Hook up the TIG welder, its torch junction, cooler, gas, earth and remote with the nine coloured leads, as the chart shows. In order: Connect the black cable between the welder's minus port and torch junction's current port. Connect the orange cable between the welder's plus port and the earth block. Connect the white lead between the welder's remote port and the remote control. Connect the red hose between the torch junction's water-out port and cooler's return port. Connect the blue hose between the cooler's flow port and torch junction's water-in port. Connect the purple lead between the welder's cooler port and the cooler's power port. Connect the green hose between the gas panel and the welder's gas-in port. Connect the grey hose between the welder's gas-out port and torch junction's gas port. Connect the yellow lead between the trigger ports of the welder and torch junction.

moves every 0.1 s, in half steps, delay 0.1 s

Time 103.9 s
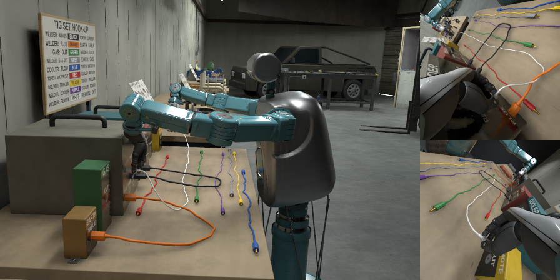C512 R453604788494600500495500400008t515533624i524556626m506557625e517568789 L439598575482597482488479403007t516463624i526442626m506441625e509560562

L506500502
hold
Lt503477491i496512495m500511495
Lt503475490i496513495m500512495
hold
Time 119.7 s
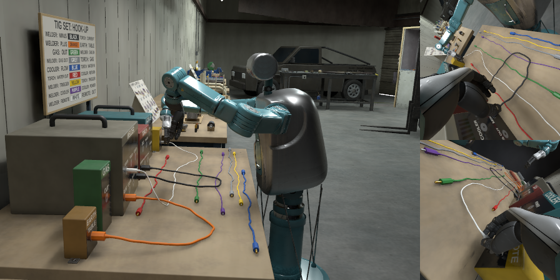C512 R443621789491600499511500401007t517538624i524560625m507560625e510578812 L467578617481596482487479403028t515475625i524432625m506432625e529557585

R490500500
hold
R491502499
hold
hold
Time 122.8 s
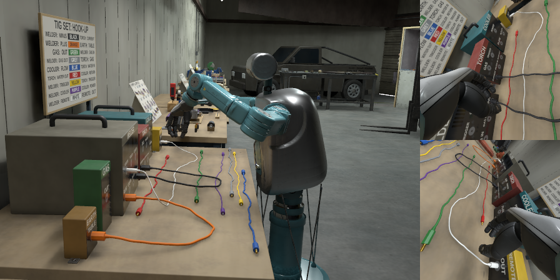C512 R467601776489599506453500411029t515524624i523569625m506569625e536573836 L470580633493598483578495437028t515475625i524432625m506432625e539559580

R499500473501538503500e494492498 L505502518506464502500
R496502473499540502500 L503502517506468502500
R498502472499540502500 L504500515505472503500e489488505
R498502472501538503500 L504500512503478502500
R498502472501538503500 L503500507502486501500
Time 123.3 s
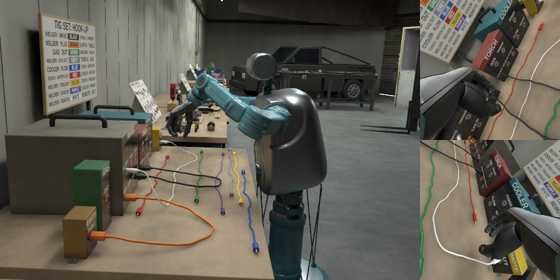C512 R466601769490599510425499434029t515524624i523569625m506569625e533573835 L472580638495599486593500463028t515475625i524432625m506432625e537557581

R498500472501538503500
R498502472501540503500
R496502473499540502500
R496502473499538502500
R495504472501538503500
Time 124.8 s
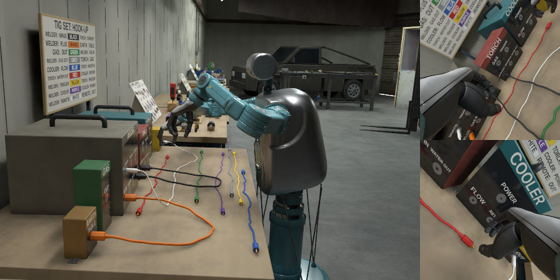C512 R449614746496599516400495503029t515524624i523569625m506569625e505578804 L472580639495599487595500469028t515475625i524432625m506432625e537556581

hold
hold
R499512494
R499526487
R499540480
R499550477
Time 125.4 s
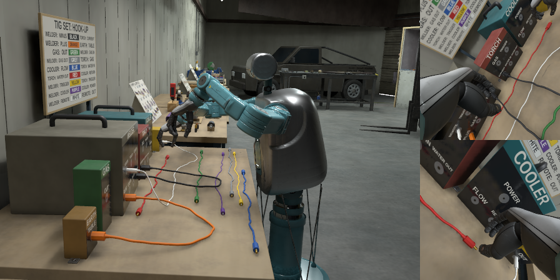C512 R449617745496599516400495503029t515524624i523569625m506569625e505580803 L472580639495599487595500469028t515475625i524432625m506432625e537556581

R500550483e499518487
R498542492502498501500
R499530497
R501524498500500500500
R500514500
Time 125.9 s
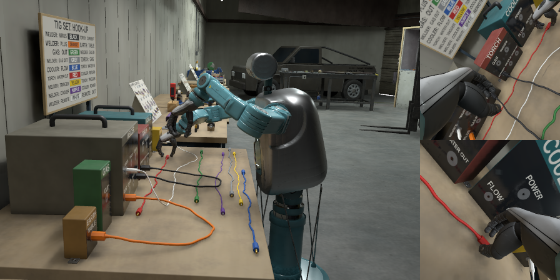C512 R449628741495598517400495502029t515524624i523569625m506569625e505585800 L472580639495599487595500469028t515475625i524432625m506432625e537556581

hold
hold
hold
Rt500505500i500496500m500496500 Lt500501499i500499500m500499500
hold
Ri500496500m500496500 Lt500501500
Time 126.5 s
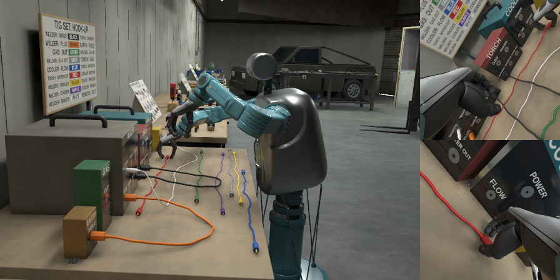C512 R449629741496598517400495502026t515526624i523567625m506567625e505586800 L472580639495599487595500469028t515475624i524431625m506432625e537556581

Rt500504500i500496500m500496500
Rt501504500i500496500m500496500
Rt501504500i500496500m500495500
Rt501504500i500496500m500495500
Rt500504500i500496500m500495500
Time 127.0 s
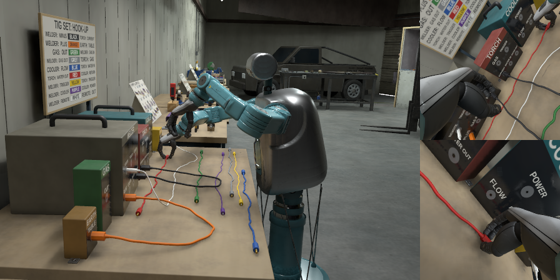C512 R449629741495598517400495502015t515531624i523561625m506560625e505586800 L472580639495599487595500469030t515476625i524431625m506431625e537556581

Rt501500500i500495500m500501500
Rt501505499i500499500m500498499
Rt501513496i499496498m500494497
Rt502520493i498493497m500491496
R500494500t502520493i498492497m499491496 L497506493500498500500
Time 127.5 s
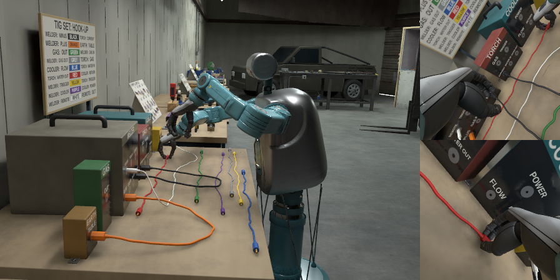C512 R449629741495598517400495502011t515532624i524559625m506559625e505586800 L472580639495599487595500469030t515476625i524431625m506431625e537556581

R500480500i499491497m499490496 L492514480500494500500
R509464501 L487524459499490502500
R525458505 L479536439499486502500
R543458508 L472546425501482503500
R555464511 L468550415499480504500
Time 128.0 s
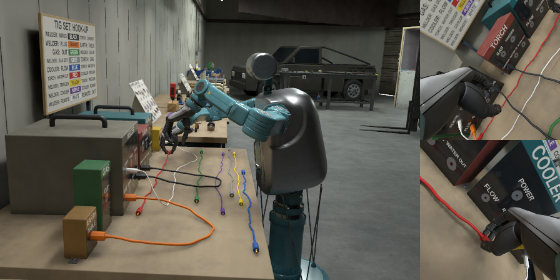C512 R452622742495598517400495502011t515533624i524559625m506559625e505583802 L468586629496599486597501477030t515476625i524431625m506431625e541559579

R562468516e510484528 L468554412498480503500
R565470523 L464556415498482503500
R554476535 L458558420498484503500
R534484553 L453562424498486503500
R518494568 L448562435499490504500
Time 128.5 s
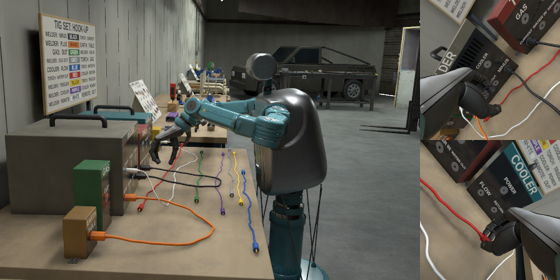C512 R467614749495598517400494502011t515533624i524559625m506559625e509580810 L459601607496599484600503494030t515476625i524431625m506431625e547564577

R510498574 L446558448501494503500
R505500574 L453548463
R502500572e554486556 L467534477499498502500
R501500562 L481518489
R501498544 L492506497
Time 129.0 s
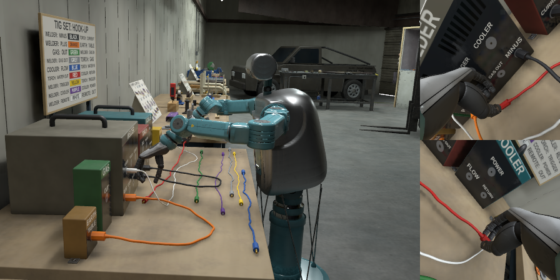C512 R469614768495598517400495502011t515533624i524559625m506559625e522578826 L447614595495599484600504498030t515476625i524431625m506431625e543567578

R502500526
R500500510
L500500500
hold
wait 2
L499510504500506500500
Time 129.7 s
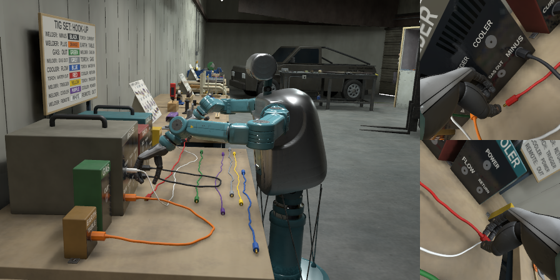C512 R470614772495598517400495502011t515533624i524559625m506559625e527577830 L447614595495599484600505498030t515476625i524431625m506431625e542567578

L499524512500510500500
L498540518500516500500
L497548522500520500500e493502503
L499548516500516500500
L500540510500508500500
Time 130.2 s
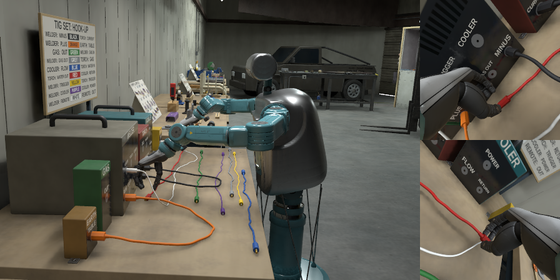C512 R470614772495598517400495502011t515533624i524559625m506559625e527577830 L446622599494599484599505487030t515476625i524431625m506431625e541568579

L501536506
L499526502
L500514500
hold
hold
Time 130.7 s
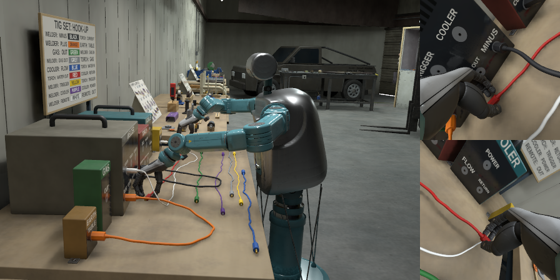C512 R470614772495598517400495502011t515533624i524559625m506559625e527577830 L446629600493599484599505484030t515476624i524431625m506431625e540569579

Lt500497500i500503500m500502500
Lt500494500i500505500m500504500
Li500505500m500504500
Lt501494500i500505500m500504500
Lt501494500i500505500m500504500
Lt501494500i500505500m500504500
